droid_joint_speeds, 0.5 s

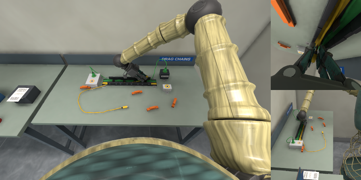R joints 110 14 44 94 97 94 -17, 744 -158 69, -6 -71 -70, 100 -8 0, 14. Torso joints 623. Base. Head -8 50. Camera 127 -11 668, 64 -9 -76, -14 -99 0

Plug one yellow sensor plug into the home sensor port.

[0.02, 0.23, -0.10, 0.07, 0.02, -0.05, 0.10, 1.00, 0.000, 0.000, 0.000, 0.000, 0.00, 0.00]
